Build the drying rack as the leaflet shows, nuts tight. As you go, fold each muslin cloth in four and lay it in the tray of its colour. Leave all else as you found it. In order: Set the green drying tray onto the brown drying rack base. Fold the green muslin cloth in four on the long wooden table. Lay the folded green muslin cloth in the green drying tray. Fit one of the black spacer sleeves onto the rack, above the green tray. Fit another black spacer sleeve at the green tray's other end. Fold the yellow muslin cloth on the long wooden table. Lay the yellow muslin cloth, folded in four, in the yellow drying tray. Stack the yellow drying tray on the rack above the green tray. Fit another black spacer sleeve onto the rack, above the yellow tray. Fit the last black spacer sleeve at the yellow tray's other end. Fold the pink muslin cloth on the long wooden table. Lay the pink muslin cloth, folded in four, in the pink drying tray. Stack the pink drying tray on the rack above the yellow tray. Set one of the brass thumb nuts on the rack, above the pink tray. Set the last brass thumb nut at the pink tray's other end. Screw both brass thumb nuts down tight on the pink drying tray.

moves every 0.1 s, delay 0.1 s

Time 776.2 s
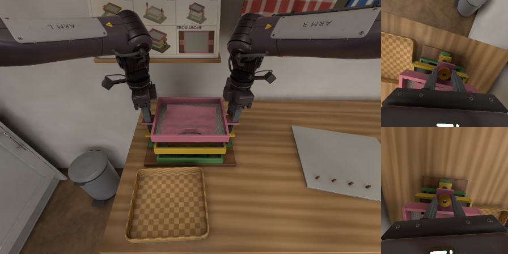C547 R538604359500600501526501404033e576514295 L462604359500600500474500596033e421519296 E500547

R500499498500476500500 L499499499500476500500
R501500499500492500500 L500499499500492500500
R500499499
R500499499500500500484 L500500498500500500484
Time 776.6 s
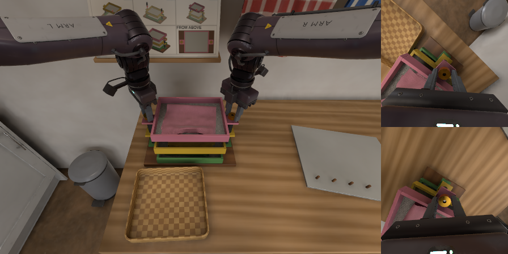C547 R538604359500600500559500420033e576514295 L462604359500600500441500580033e421519296 E500547

hold
hold
hold
hold
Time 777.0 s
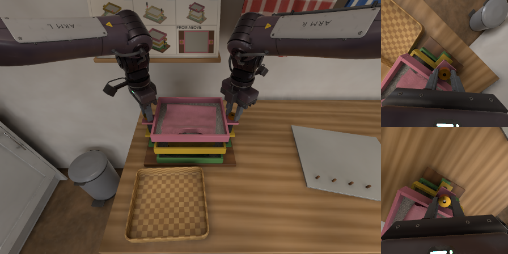C547 R538604359500600500560500420029e576514295 L462604358500600500440500580028e421519296 E500547

hold
R499500499501503500500 L500499499500503500500
R499500499501518500500 L500499499500517500500e506496500
R499500499501533500500 L500499499500533500500
R499500499500540501500 L500499498500540500500
